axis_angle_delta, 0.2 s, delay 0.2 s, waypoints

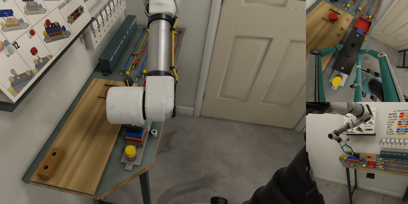R 457 -155 107, 5 -60 -80, -99 5 -10, 40, tips 0 -57 200, 14 5 200, 4 5 196. Base. Camera 314 303 663, 17 -67 -72, -98 -21 -3

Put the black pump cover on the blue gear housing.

position: 0.0 0.0 -1.1; rotation: 0.48 0.31 0.82 0.5; gripper: 2.5; thumb: 0.0 3.0 -0.3; index: -0.6 -1.6 -0.5; middle: 0.8 -2.5 -1.0
base: 0.0 -0.1 0.0
